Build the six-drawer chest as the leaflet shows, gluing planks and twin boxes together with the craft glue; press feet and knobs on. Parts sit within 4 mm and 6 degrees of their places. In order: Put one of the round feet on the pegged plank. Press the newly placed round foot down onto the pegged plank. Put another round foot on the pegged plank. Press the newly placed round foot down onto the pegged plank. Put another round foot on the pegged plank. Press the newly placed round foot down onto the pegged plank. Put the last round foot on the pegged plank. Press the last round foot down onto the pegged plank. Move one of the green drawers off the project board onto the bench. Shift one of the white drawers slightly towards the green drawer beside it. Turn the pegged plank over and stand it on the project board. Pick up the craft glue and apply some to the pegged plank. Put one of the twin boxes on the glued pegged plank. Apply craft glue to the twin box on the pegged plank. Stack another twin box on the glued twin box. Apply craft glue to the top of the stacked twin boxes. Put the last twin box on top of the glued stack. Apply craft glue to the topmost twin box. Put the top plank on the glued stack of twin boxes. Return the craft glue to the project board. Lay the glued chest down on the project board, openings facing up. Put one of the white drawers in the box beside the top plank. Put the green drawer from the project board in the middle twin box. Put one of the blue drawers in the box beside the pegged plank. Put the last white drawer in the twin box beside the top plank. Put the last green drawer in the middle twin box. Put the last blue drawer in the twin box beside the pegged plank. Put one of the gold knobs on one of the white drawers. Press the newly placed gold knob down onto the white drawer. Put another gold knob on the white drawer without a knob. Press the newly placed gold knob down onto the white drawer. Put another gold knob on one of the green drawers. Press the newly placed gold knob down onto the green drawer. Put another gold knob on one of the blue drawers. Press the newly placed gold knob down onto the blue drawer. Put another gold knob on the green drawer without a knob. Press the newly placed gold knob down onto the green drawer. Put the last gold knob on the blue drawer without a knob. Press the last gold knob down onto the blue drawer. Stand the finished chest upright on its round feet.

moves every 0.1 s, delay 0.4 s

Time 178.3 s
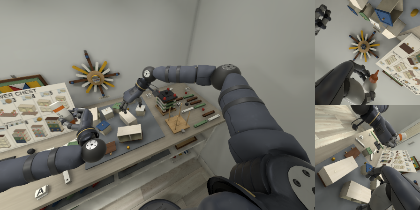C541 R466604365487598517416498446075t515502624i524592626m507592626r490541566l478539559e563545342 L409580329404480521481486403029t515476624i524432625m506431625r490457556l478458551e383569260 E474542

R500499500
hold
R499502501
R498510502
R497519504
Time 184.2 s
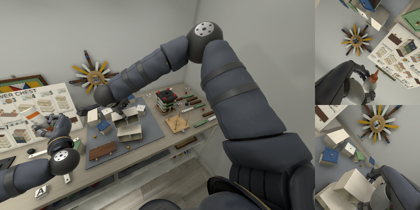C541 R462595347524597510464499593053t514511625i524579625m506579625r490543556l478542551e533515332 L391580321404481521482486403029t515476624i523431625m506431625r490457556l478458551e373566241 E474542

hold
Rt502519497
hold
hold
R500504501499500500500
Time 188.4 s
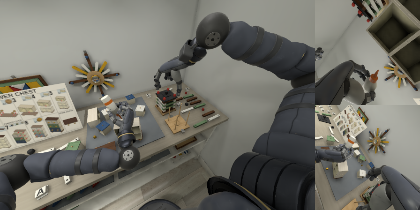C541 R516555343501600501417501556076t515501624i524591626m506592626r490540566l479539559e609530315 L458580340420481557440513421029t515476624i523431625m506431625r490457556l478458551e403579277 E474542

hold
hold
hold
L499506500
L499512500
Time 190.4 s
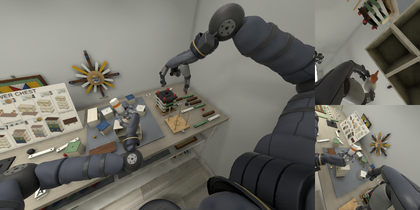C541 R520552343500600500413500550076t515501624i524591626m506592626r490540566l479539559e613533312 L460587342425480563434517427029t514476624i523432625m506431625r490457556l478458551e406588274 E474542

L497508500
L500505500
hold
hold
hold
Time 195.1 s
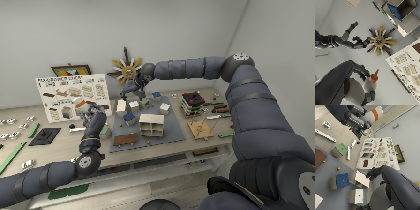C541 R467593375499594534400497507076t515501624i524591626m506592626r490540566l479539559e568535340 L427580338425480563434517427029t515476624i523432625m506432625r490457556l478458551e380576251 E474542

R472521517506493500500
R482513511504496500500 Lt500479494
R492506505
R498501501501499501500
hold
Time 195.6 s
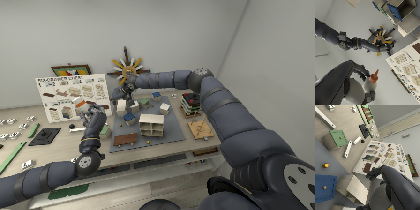C541 R444610388494589546401500487076t515501624i524591626m506592626r490540566l479539559e543549343 L427580338425480563434517427029t515476624i523432625m506432625r490457556l478458551e380576251 E474542

hold
R499510506
R498519511
R498522512
R498519512
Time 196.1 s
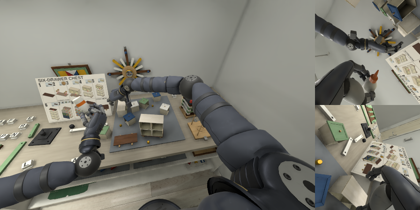C541 R439614391491587549401500483076t515501624i524591626m506592626r490540566l479539560e538554342 L427580338425480563434517427029t515476624i523432625m506431625r490457556l478458551e380576251 E474542

R499516509501500500500
R499513507
R499507504
hold
hold
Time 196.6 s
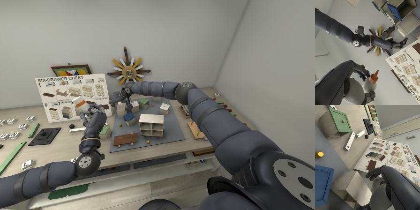C541 R439622396491587549401500483076t515501624i524591626m506592626r490540566l479539560e533561341 L427580338425480563434517427029t515476624i523432625m506431625r490457556l478458551e380576251 E474542

R501499500t500505500i500497500m500496500
Rt500506500i500496500m500495500
Ri500496500m500495500
Rt500505500i500496500m500495500
Rt500505500i500496500m500495500
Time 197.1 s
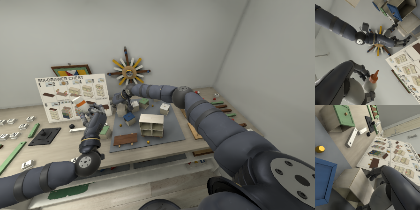C541 R438626398491586549401500483075t515501624i524591626m506592626r490540566l479539560e531565340 L427580338425480563434517427029t515476624i523432625m506431625r490457556l478458551e380576251 E474542

R500500500t500505500i500496500m500495500
Rt500505500i500495500m500495500
Rt500504500i500495500m500495500
Rt500499500i500495500m500499500
Rt500503500i500499500m500498499
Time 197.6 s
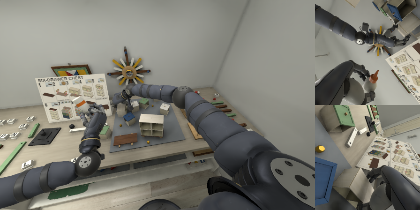C541 R438626398491586550401500483060t515510624i524585626m506584626r490540566l479539560e531565340 L427580338425480563434517427029t515476624i523432625m506431625r490457556l478458551e380576251 E474542

Rt500511500i500497500m500496499r500500498l500500498
Rt501519498i499495499m500493498r500500497
Rt501519497i499493499m500492498l500500497
Rt501519497i499491499m500490498r500500497
Rr500500497l501501498
Rt501517498r500500497l501501498
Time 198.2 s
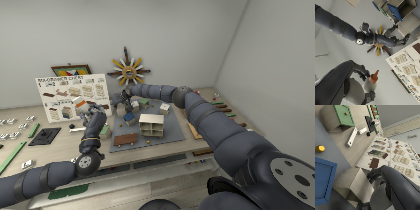C541 R438626398491586550401500483055t515511624i524581626m506581625r490540565l479539559e531565340 L427580338425480563434517427029t515476624i523432625m506431625r490457556l478458551e380576251 E474542

Rr500500497l500501498
R500497500 L498500499500499500500
R501486500500501500500r500501497l500500498e501487503 L490500496500493500500
R502473499500503500500 L480500492500485500500
R505459498500508500500l500501498 L471499488500478500500t502479494
R509450496500513500500 L466499485500474500500
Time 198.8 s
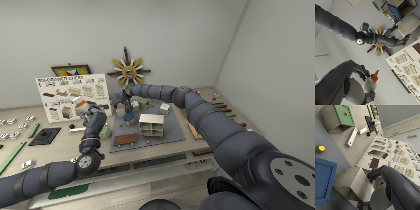C541 R438626398491586549401500483053t515513624i524581625m507581625r491540559l479541554e531565340 L427580338425480563434517427029t515476624i523432625m506431625r490457556l478458551e380576251 E474542

R513442495500518500500r499501499l500501499e513446500 L472499487500478500500e505504506
R515441493500520500500e512445496 L481500492500485500500
R516444493500521500500e509452493 L491499496
R515450491499521500500r500502499l500500499e506462492 L497499498500498500500
R516454490499522500500e504465490
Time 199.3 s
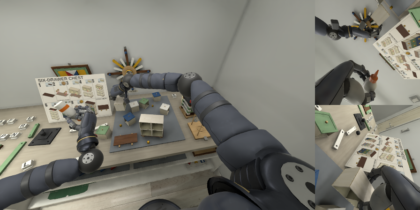C541 R441607397499586551400500497053t515513624i524581625m507581625r491541557l478542552e535551342 L413580331408480534463517409029t515476624i523432625m506431625r490457556l478458551e381580251 E474542

R517458489500522500500e503467489 L500500500
R519463486500522500500e503469488
R521467483499523500500
R524472480499525500500
R527477477500527500500
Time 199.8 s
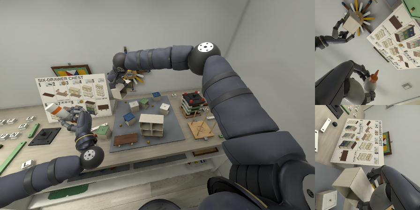C541 R451578393518586547407500536053t515513624i524581625m507581625r490543556l478542551e540526338 L409580329405480525471517406029t515476624i523432625m506431625r490457556l478458551e382579253 E474542

R527484475500526499500
R526491475499524499500e499481488
R527500472499524499500e500484489
R530506469499525500500e501488492
R530512468499524500500e501492495
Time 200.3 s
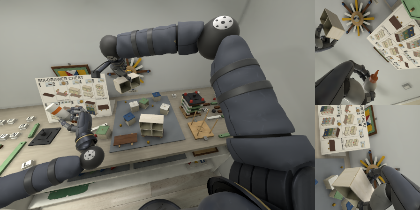C541 R463564383534587536429499570053t515513624i524581625m507581625r490543556l478542551e542511332 L409580329405480525471517406029t515476624i523432625m506431625r490457556l478458551e382580253 E474542

R529517469499523499500e500496497
R531525466499523499500e500499499
R533532463499524499500e500502501
R530534466499521500500e499505504
R523533473499517500500
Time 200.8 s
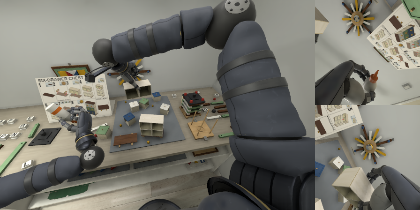C541 R478564367546587518467499594053t515513624i524581625m507581625r490543556l478542551e543504327 L409580329405480525471517406029t515476624i523432625m506431625r490457556l478458551e382580253 E474542

R514530484498510500500
R505524493499504499500
R501514498
R500505499
R500501499499500500500
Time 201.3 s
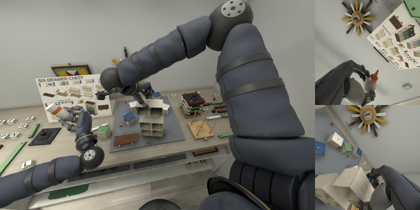C541 R495581349550587498507498600053t515513624i524581625m507581625r490543556l478542551e543505328 L409580329405480525471517406029t515476624i523432625m506431625r490457556l478458551e382580253 E474542

hold
hold
hold
R501503500499499501500
R502506500497499502500
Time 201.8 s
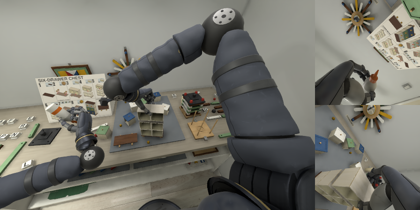C541 R495586347550586496509500600053t515513624i524581625m507581625r490543556l478542551e541508330 L409580329405480525471517406029t515476624i523432625m506431625r490457556l478458551e382580253 E474542

R502508500
R500508501
R499505500
Rt501514498i500493499m499493499
R500500499t500505500i500498500m500498500
Rt500499500i500501500m500501500
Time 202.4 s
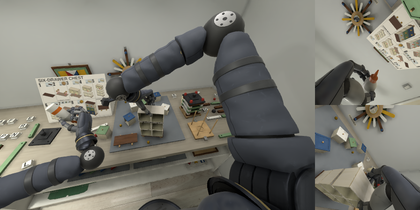C541 R496588348549587494508502600053t515513624i524581625m507581625r490543556l478542551e543510331 L409581329405480525471517406029t515476624i523432625m506431625r490457556l478458551e382580253 E474542

Rt500498500i500502500m501502500
Rt500497500i500503500m500503500
Rt500496500i500504500m500504500
Rt500491500i500509500m500509500r500498504l501498504
Ri500507500l500499503
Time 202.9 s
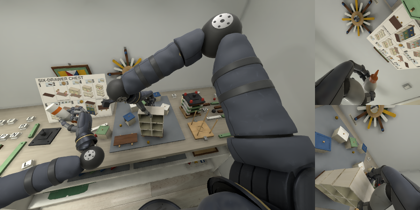C541 R496590348549587494508502600054t515512624i524581625m506581625r490543556l478542551e542510331 L409580329405480525471517406029t515476624i523432625m506431625r490457556l478458551e382580253 E474542

Rt500495500m500505500r500498507l501498506
Rr500500504l500499503
Rr500500502l500500503
Rr500500502l500500502
Rl501499502
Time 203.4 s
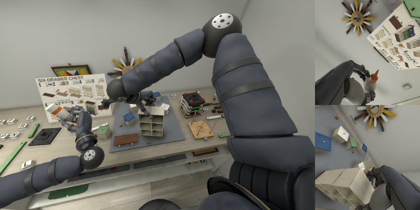C541 R496590348549587494508502600074t515502625i524591625m507591625r490541559l478540554e542510331 L409580329405480525471517406029t515476624i523432625m506431625r490457556l478458551e382580253 E474542

Rr500500502l501499502
Rr500500502
R500499500 L502499500
R497490500r500499501 L512497502500504500500
R495479500500499501500 L526495505500510500500
R497470500500497502500e509485491 L541493508501515500500
R504464500499493503500e522482490 L551491510501519500500
R520460501496484507500e556486491 L556490511500521501500
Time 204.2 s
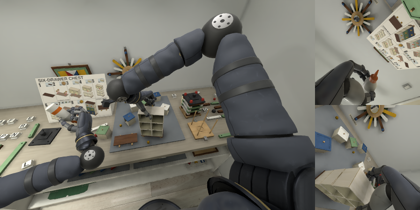C541 R496590348549587494508502600075t515501624i524591625m507592625r490541565l479539559e543510331 L409580329405480525471517406029t515476624i523432625m506431625r490457556l478458551e382580253 E474542

R536457501494474511500e590496489 L557490511500522501500e511494519
R546456501493469514500e606512483 L558490512500522500500e512494519
R548457501493468515500 L558489512500522500500e514494519
R546458501493468515500 L556490512500521500500e513493519
R544458502493468514500 L554490512500522500500e514490519
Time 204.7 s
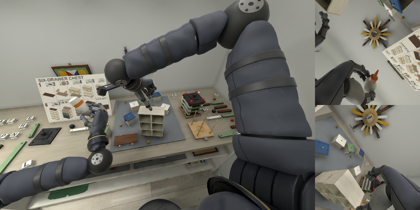C541 R498573348544590498495505600075t515501625i524591625m507592625r490540566l479539559e556503327 L432577335416480551446518418029t515476624i523432625m506431625r490457556l478458551e387580260 E474542

R543459503493468513500 L554490513500522500500e513490518
R541462503493470512500 L554491513500522500500e515490518
R532471502495477510500 L554490513500522500500e515489517
R521481501497485507500 L553490514501522500500e517489517
R509491500499492503500 L550492513501520500500e517491516
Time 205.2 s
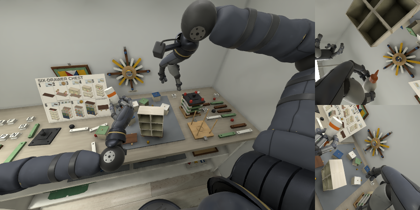C541 R520550349517598505438507578075t515501625i524591625m507592625r490540566l479539559e605519315 L463571342443480580418518446029t515476624i523432625m506431625r490457556l478458551e394576270 E474542

L544496512500518500500e518495514
R499500500 L529505508500513500500e512503507
L514514504500507500500e506509501
L504512501
hold
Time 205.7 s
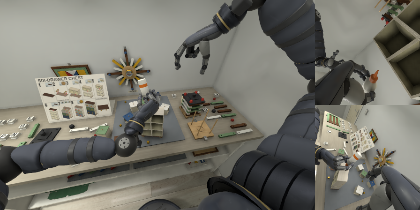C541 R534537349499600500414499550075t515501625i524591625m507592625r490540566l479539559e616532308 L494567349478479595403517482029t515476624i523432625m506431625r490457556l478458551e403571280 E474542

L499500500
hold
hold
hold
L499506500
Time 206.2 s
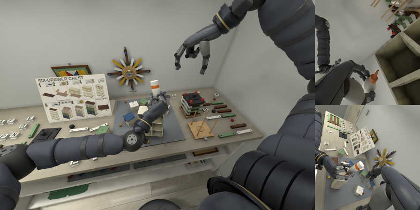C541 R534537349499600500413499550075t515501625i524591625m507592625r490540566l479539559e616532308 L503571351490479597402517494029t515476624i523432625m506431625r490457556l478458551e407573282 E474542

L499512500
L499513500
L500509500
L500505499
L500501499
hold
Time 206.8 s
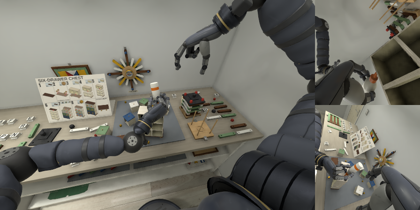C541 R534537349499600500413499550075t515501625i524591625m507592625r490540566l479539559e616532308 L503573352490479597402517494029t515476624i523432625m506431625r490457556l478458551e407575281 E474542

L500499500
L498492500
L494486500e493488500
L482489501e485488494
L471496502e477493486
L465498502500500499500e474496481
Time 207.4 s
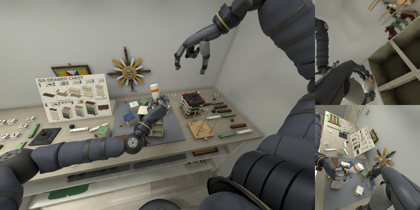C541 R534537349499600500413499550075t515501625i524591625m507592625r490540566l479539559e616532308 L503576352490479597402517494029t515476624i523432625m506431625r490457556l478458551e407577280 E474542

L465500502
L472504501
L481508501
L491509501
L497508501
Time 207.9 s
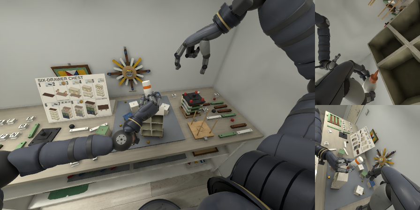C541 R534537349499600500413499550075t515501625i524591625m507592625r490540566l479539559e616531308 L494571352490479597402517494029t515476624i523432625m506431625r490457556l478458551e398573276 E474542

L500505500
hold
hold
hold
hold
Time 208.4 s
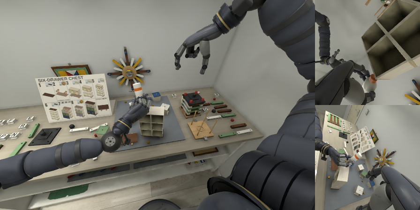C541 R534537349499600500413499550075t515501625i524591625m507592625r490540566l479539559e616531308 L483575353490480597402518494029t515476624i523432625m506431625r490457556l478458551e393575269 E474542

L500490499
L500481499e496483503
L500478500
L500482500
L500489500
hold
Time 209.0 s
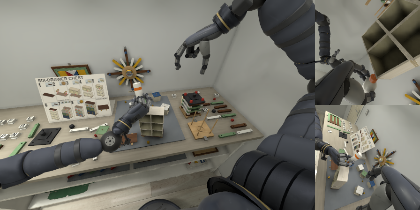C541 R534537349499600500413499550075t515501625i524591625m507592625r490540566l479539559e616531308 L483574353490480597402518494029t515476624i523432625m506431625r490457556l478458551e393575269 E474542

hold
Ri500501500m500499500
Rt500497500i498505500m499487497
Rt500492500i495510500m498465482
Rt500489499i493512499m499458463
Rt500490498i494508498m501469455
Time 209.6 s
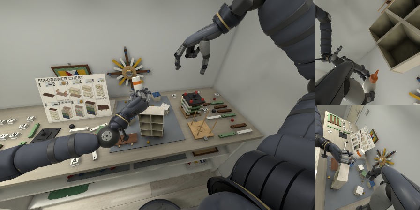C541 R534537349499600500413499550075t515501625i524591625m507592625r490540566l479539559e616531308 L483567353490480597402518494029t515476624i523432625m506431625r490457556l478458551e392569271 E474542

hold
hold
Rm500499496
hold
hold
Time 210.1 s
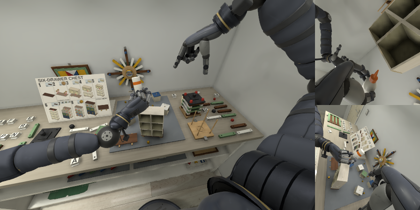C541 R534537349499600500413499550070t515491624i517604625m505547589r490540566l479539559e616531308 L483567353490480597402518494029t515476624i523432625m506431625r490457556l478458551e392569271 E474542

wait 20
R484503497501505499500t500511502i499494501 L487499496500504500500
R470505494501509497500i499489501 L476498493500509501500
R468505493502509497500i500495500 L472498492501509501500
R475505495502507498500t500506500 L475498493501508500500
R482506497501505499500i500499499 L480498494500507500500
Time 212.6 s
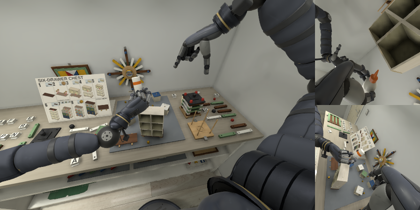C541 R534537349499600500414499551070t515488623i516603625m506544575r490540566l479539559e616531308 L483567353491480597402518495029t515476624i523432625m506431625r490457556l478458551e392569271 E474542

R486506498501505499500t500504501i500495501m500500499 L483498495500507501500
R485506497501506499500t500501500i500497500m501500500 L482498496501507501500e491513477
R482506496501506499500t500499500 L478500496501507501500e488493482
R480508496501505499500 L474499494500508501500e484464487
R481510497501505499500t500499500m499500500 L472497492500510501500e484451488
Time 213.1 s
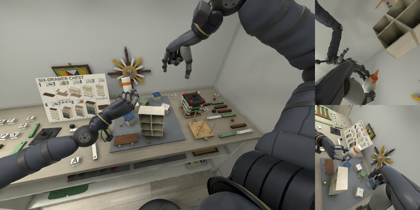C541 R520540347504600503422501562052t515501624i515594625m506544575r490540566l479539559e610524313 L471565350506479598402517510029t515476624i523432625m506431625r490457556l478458551e382573256 E474542

R483510497501505499500m499500500e486486504 L472497492500511501500
R481512496501506498500e483484504 L468498491500513501500
R474519495502508498500e475482508 L456496489501516501500e495459488
R466527494502510498500e466481512 L445496486501519501500
R462532494502511497500e458480514 L444496486500520502500
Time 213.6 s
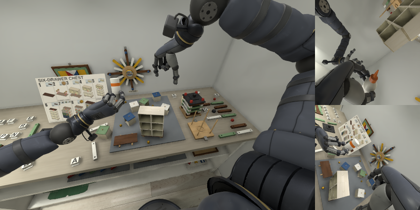C541 R512544346506600504428502570052t515501625i515592625m507544574r490540566l479539559e603518316 L460565347519478596404515523029t515476624i523432625m506431625r490457556l478458551e375564247 E474542

R464535494502511497500e453482513 L451498488500518502500
R468535494502510498500 L465498492500513501500
R471535495502509498500 L480498495500508500500
R471538495502510498500 L493497498500504500500
R470542495501510498500e444500510 L499499500
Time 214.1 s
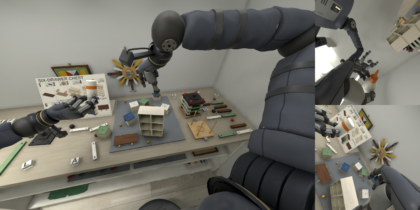C541 R495558343512599505442503581052t515501625i515592625m506544574r490540566l479539559e587508321 L434563340551479584416512554029t515476624i523432625m506431625r490457556l478458551e372546241 E474542

R470543495501509498500
R472542495502508499500
R474542495502508499500
R475545495502508498500
R472550495502509498500e451545513 L501499500
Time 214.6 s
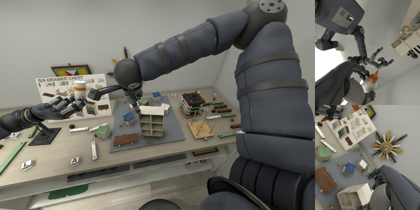C541 R480577341517598505456503590052t515501625i515592625m506544574r490540566l479539559e559504327 L426563337560480578423511562029t515476624i523432625m506431625r490457556l478458551e372545243 E474542

R471554495502509498500e454556513
R472555496501508498500e458557507
R476548496502507498500e463551500
R483535496502506499500
R489522497501504500500
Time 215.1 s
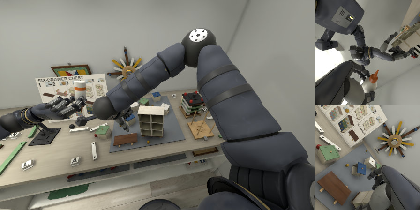C541 R463604338523597505473501596052t515501625i515592625m506544574r490540566l479539559e531517333 L426563338559479578422511562029t515476624i523432625m506431625r490457556l478458551e373545243 E474542

R495509499
hold
hold
R501500500
hold
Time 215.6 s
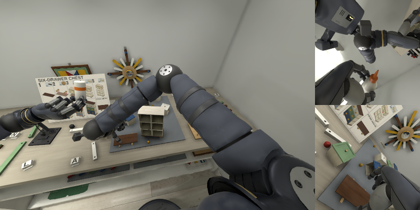C541 R453624336526596504483500599052t515501625i515592625m506544574r490540566l479539559e514540333 L426563337559479578422511562029t515476624i523432625m506431625r490457556l478458551e373545243 E474542

hold
R502507501
R505518501e505519505
R507523501e506525506
R507523502
R506520501e502517502
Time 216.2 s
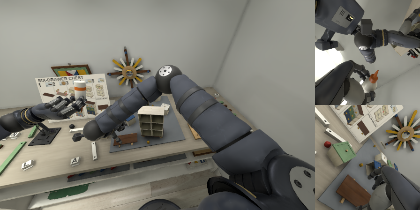C541 R453624336526597504483500599052t515501625i515592625m506544574r490540566l479539559e514541333 L426563337559479578422511562029t515476624i523432625m506431625r490457556l478458551e373545243 E474542

R505517500e506521503 Le500500499
R503510500e506517503
hold
hold
Ri500498500
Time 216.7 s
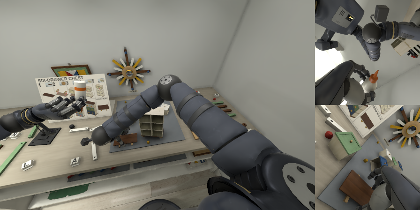C541 R456635337526597504483500599052t515501625i515592625m506544574r490540566l479539559e515551335 L426563337559479578422511562029t515476624i523432625m506431625r490457556l478458551e373545243 E474542

Rt500504500i500494500
hold
Ri500494500
Rt500503500i500494500
Rt500503500i500494500
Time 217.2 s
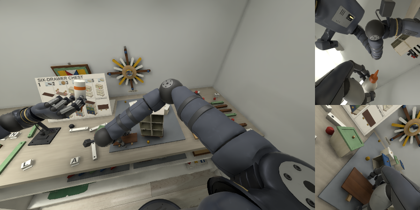C541 R457637337526597504483500599052t515501625i515592625m506544574r490540566l479539559e517554336 L426562337559479578422511562029t515476624i523432625m506431625r490457556l478458551e373545243 E474542

Rt500503500i500495500
Rt500503500i500495500
Rt500503500i500495500
Rt500503500
Rt500510500i501490499m500500497r500501498l500501498
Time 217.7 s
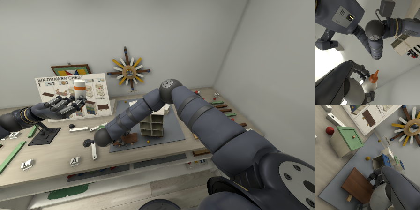C541 R457637337526597504483500599042t515506625i515582625m506544574r490540566l479539559e517554336 L426562337559479578422511562029t515476624i523432625m506431625r490457556l478458551e373545243 E474542

Rt501517499i502484498r500500497l501500497
Rt501517499m500500497r500500497l501500497
Rt501519498i501482497m500500497r500500497l501500497
Rm500500497r500500497
Rm500500497r500500497l500500498
Ri502482497m501500497r500500497l500500498
hold
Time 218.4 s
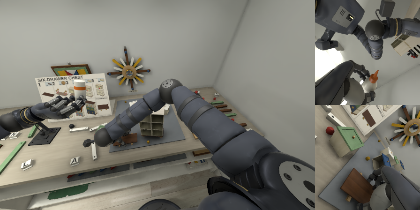C541 R457637337526597504483500599037t515508625i516578625m506544571r490540563l479539557e517554336 L426562337559479578422511562029t515476624i523432625m506431625r490457556l478458551e373545243 E474542

R501491498m500500497r500501498l500501498
R502479495499500499500
R507470484496501497500m500500497r499501498
R513467470493501495500
R518466461492501493500m500501498r499501499l500501499e502480500
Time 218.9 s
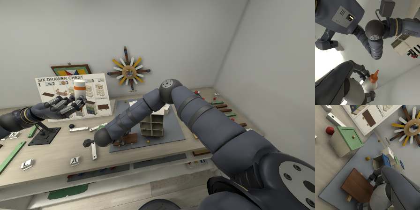C541 R457637337526597504483500599037t515509624i515578625m507544567r491540559l479539553e517554336 L426562337559479578422511562029t515476624i523432625m506431625r490457556l478458551e373545243 E474542

R522465458491501491500e501480499
R522467463491501492500e504481500
R522471471491502493500r500502499l500501499e504476498
R524470479492502493500e507467497
R527466484493502493500e513461496
